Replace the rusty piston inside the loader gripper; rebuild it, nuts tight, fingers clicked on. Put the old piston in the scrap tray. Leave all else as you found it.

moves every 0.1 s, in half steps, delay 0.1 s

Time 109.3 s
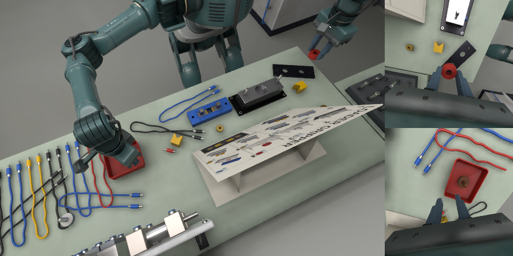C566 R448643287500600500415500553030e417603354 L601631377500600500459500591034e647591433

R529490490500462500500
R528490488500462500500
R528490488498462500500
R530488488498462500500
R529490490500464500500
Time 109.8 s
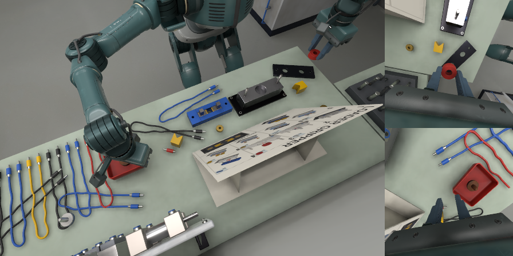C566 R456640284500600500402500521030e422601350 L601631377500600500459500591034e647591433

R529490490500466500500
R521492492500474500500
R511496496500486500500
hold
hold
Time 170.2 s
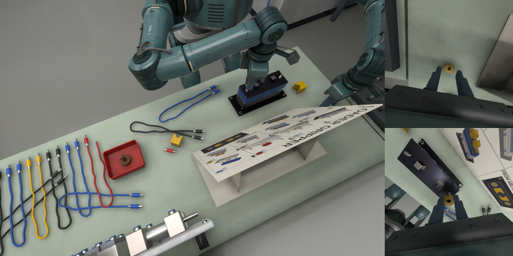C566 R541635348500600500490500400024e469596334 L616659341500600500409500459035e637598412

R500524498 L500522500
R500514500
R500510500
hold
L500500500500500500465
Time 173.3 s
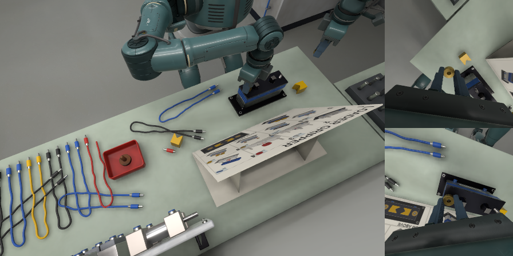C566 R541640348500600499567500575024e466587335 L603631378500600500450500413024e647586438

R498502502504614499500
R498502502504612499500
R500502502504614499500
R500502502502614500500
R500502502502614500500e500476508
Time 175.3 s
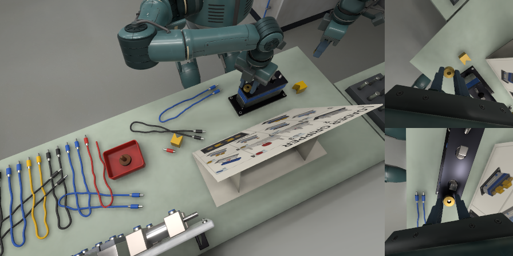C566 R541640348500600500583500445030e466582337 L603631378500600500450500413024e647586438

R500500500498382500500e503514495
R500500500500384500500
R500500500500384500500
R500500498498384500500
R500500500498384500500
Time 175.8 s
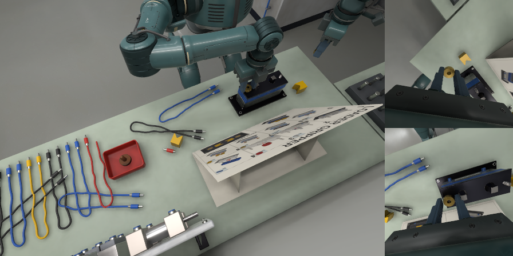C566 R541640348500600500589500545030e466586336 L603631378500600500450500413024e647586438

R500500500500382500500e502510498
R500502500500382500500
R500500500498382498500
R500500500498384498500
R500500500500384500500
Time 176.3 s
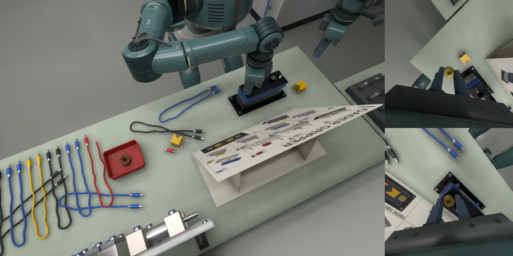C566 R541640348500600500506500600030e467590335 L603631378500600500450500413024e647586438

R500500500500384502500
R500500500498384500500e504508499
R500500500498382500500
R500500500500384500500
R500500500500384500500
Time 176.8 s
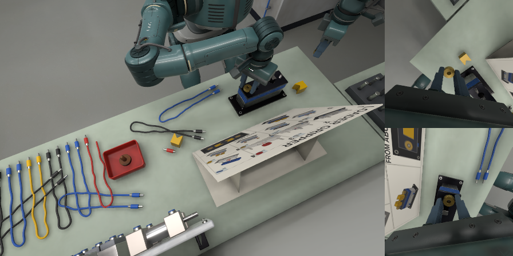C566 R541640348500600500417500555030e467593334 L603631378500600500450500413024e647586438

R500500500498384500500
R500500500498382500500e498506498
R500500500500384500500
R500500500500384500500
R500500500498384500500
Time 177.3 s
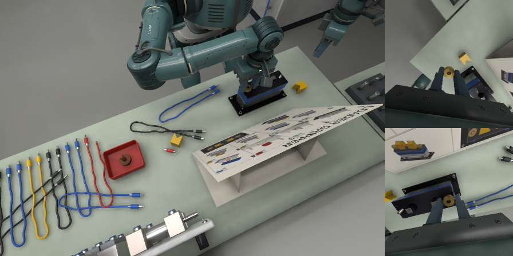C566 R541640348500600500410500455030e468596334 L603631378500600500450500413024e647586438

R500500500498384500500
R500500500498384500500
R500500498500390500500e500502500
R500500500500430500500
R500500500500474500500
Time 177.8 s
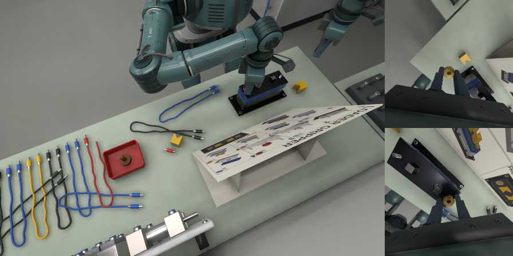C566 R541640348500600500492500400030e468599333 L603631378500600500450500413024e647586438

hold
R500500500500500500470
hold
hold
hold
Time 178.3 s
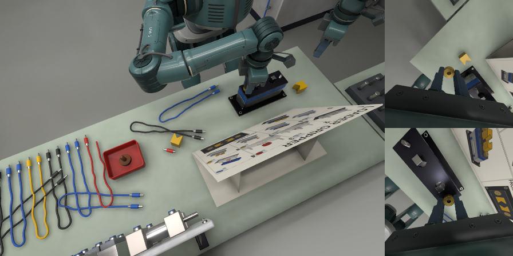C566 R541640348500600500504500400024e468599333 L603631378500600500450500413024e647586438

hold
hold
R500500498500546500500
R500500500500592500500
R500500500500614500500
R500500500502616500500
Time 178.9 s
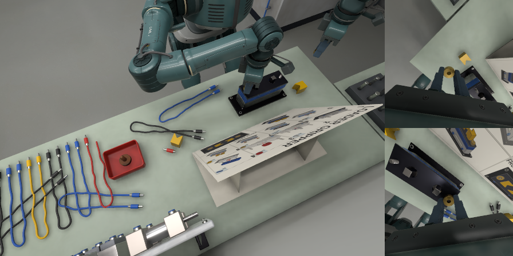C566 R541640348500600500464500407024e468598334 L603631378500600500450500413024e647586438

R500500498502618500500
R500500498502618500500
R500500498502618500500
R500500498502618500500e498484502
R500500498502618500500
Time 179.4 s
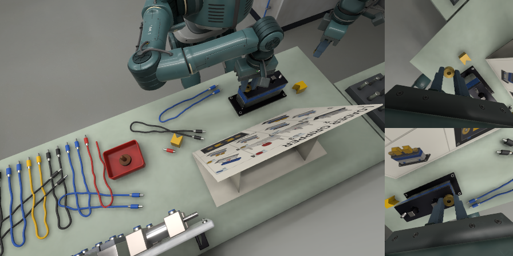C566 R541640348500600500400499495024e468595334 L603631378500600500450500413024e647586438

R500500498502618500500
R500500498500616500500
R500500498500616500500
R500500500500618500500
R500500500500618500500e495480503
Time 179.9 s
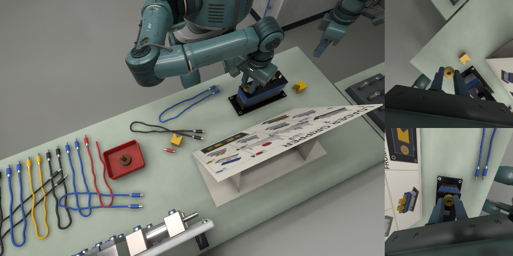C566 R541640348499600500437500578024e467593334 L603631378500600500450500413024e647586438

R498500500502616500500
R498500500502618500500
R498500500500618500500
R498500500500616500500
R500500500502616500500
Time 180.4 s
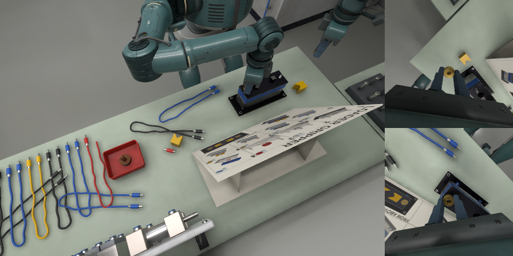C566 R541640348500600500537500593024e467589335 L603631378500600500450500413024e647586438

R500500500502616500500
R500500500502618500500
R500500500502618500500e497480505
R500500502502618500500
R500500502502616500500
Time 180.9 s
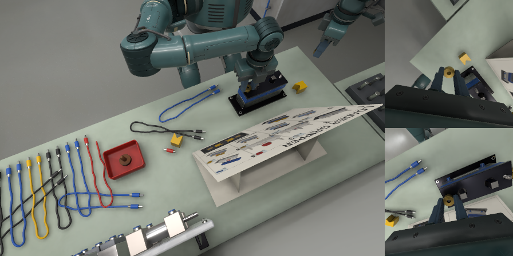C566 R541641348500600500600501505024e467584336 L603631378500600500450500413024e647586438

R500500502502616498500
R500500502502618498500
R500500502502616498500
R500500502502608500514e500478508
R500500502502570500506
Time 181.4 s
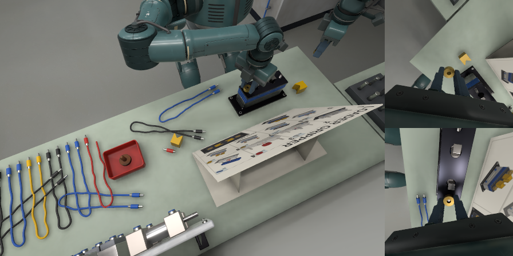C566 R541641348500600500555500417024e466580338 L603631378500600500450500413024e647586438

hold
R500500498500504498500
hold
R500500500500500500500
hold
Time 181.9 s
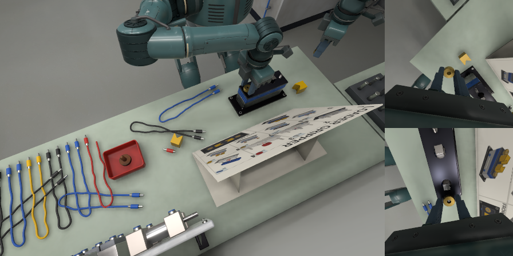C566 R541641348500600500545500411030e466579338 L603631378500600500450500413024e647586438

hold
R500500500500492500500
R500500500500454500500
R500500500500412500500
R500500498498388500500
R500500500498382498500
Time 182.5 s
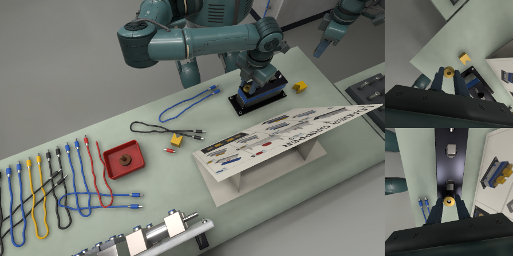C566 R541641348500600500577500436030e466582337 L603631378500600500450500413024e647586438

R500500500498382500500
R500500500500384500500e501512496
R500500500500384500500
R500500500500382500500
R500502500498384500500
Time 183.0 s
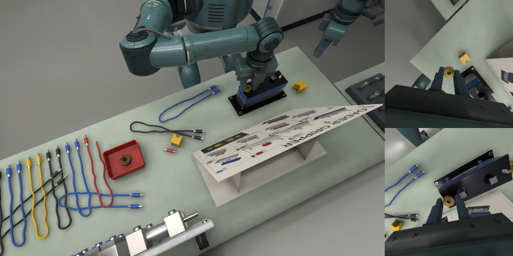C566 R541640348500600500597500525030e466585336 L603631378500600500450500413024e647585438

R500500500498384500500
R500500500500382498500
R500500500500382500500
R500500500498382500500e500508498
R500500500498384500500
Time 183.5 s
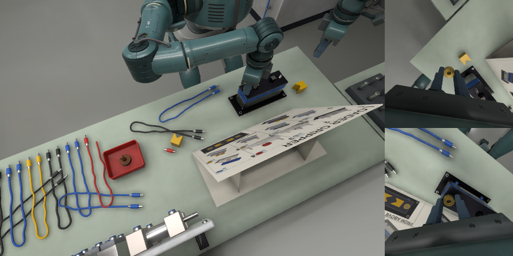C566 R541641348500600500527500596030e467590335 L603631378500600500450500413024e647586438

R500500500500384500500
R500500498500382500500
R500500500500382500500
R498500500498384500500
R500500500498384500500e502504500
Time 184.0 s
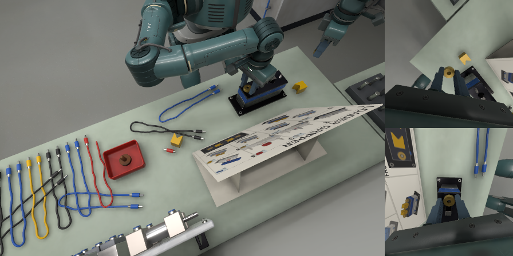C566 R541641348500600500430500571030e467593334 L603631378500600500450500413024e647586438

R500500500500382500500
R500500500500384500500
R500502500500382500500
R500500500498384500500
R500500500498382500500
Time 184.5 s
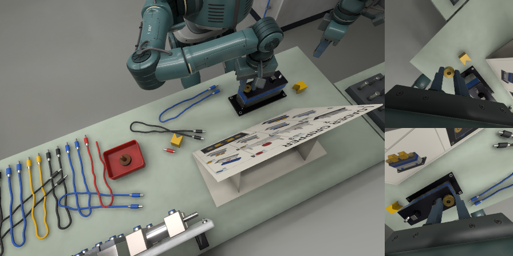C566 R541641348500600500403500475030e467596334 L603631378500600500450500413024e647586438

R500500500500384500500
R500500500500384500500e500504500
R500500500500384500500
R500500500498390500500
R500500500498430500500
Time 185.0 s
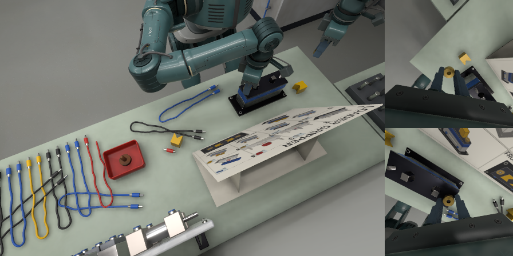C566 R541641348500600500473500404030e468598334 L603631378500600500450500413024e647586438

R500500500500472500500
hold
R500500500500500500470
hold
hold
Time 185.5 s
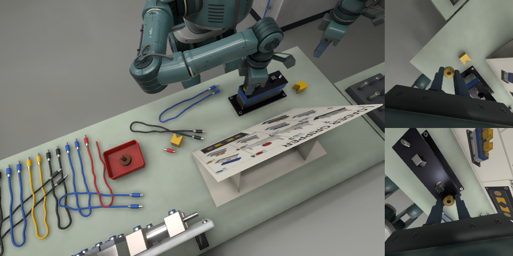C566 R541641348500600500504500400027e468599333 L603631378500600500450500413024e647586438

hold
hold
hold
R500500498500546500500
R500500500500594500500
R500500500500616500500
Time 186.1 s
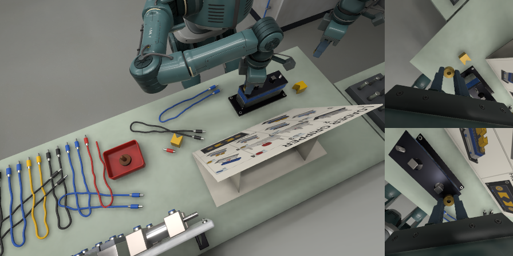C566 R541641348500600500483500401024e468599333 L603631378500600500450500413024e647586438

R500500498502616500500e494486501
R500500498502618500500
R500500498502618500500
R500500498500618500500
R500500498500618500500
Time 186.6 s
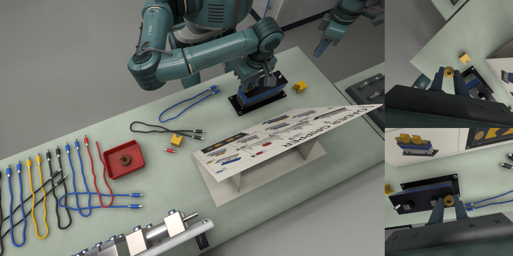C566 R541641348500600500406500465024e468597334 L603631378500600500450500413024e647586438

R500500498500616500500
R500500498500618500500
R500500498500618500500e492484502
R500500498500618500500
R500500498500618500500
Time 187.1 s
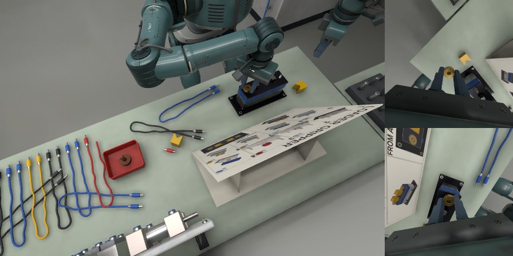C566 R541641348500600500423500563024e467594334 L603631378500600500450500413024e647586438

R500500500500616500500
R498500500500618500500
R498500500502616500500
R498500500502616500500e495482503
R498500500502618500500
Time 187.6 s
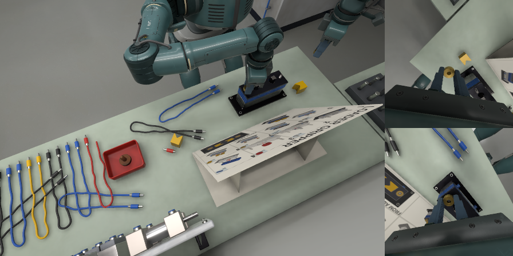C566 R541641348500600500516500599024e467591335 L603631378500600500450500413024e647586438

R500500500502618500500
R500500500502618500500
R500500500502616502500
R500500500502616500500
R500500500502616500500e499478506
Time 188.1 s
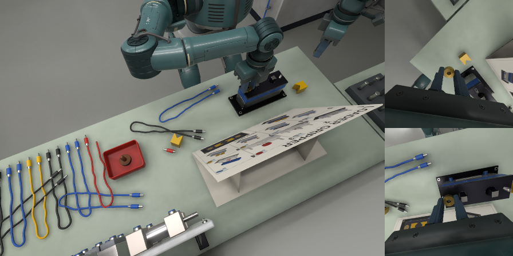C566 R541641348500600500593500536024e466587335 L603631378500600500450500413024e647585438

R500500502502618500500
R500500502502618500500
R500500502502618500500
R500500502502618500500
R500500502502608500514
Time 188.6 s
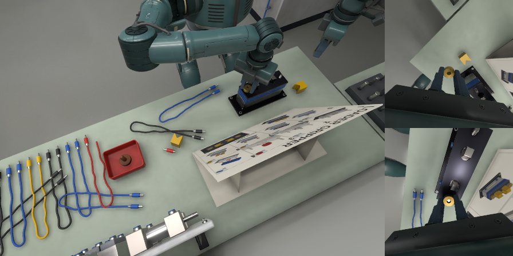C566 R541641348500600500577500436024e466582337 L603631378500600500450500413024e647586438

R500500502502570500506
R500500502500528500500
hold
R500500498500492500500
R500500498500452500500
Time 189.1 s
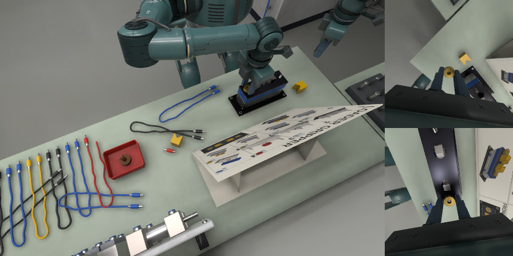C566 R541641348500600500545500411030e466580338 L603631378500600500450500413024e647586438

R500500498500410500500
R500500500500388500500
R500500500500384500500e499514496
R500500500498382498500
R500500500498384498500
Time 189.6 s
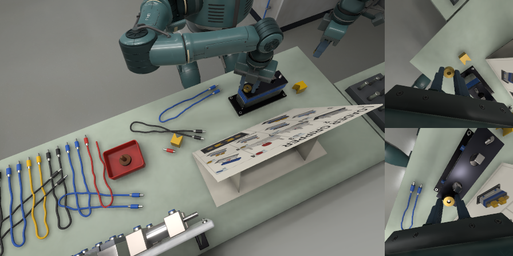C566 R541641348500600500597500474030e466584336 L603631378500600500450500413024e647586438

R500500500498384500500
R500500500498384500500
R500500500500382500500
R500500500500384500500e502510498
R500500500498384500500
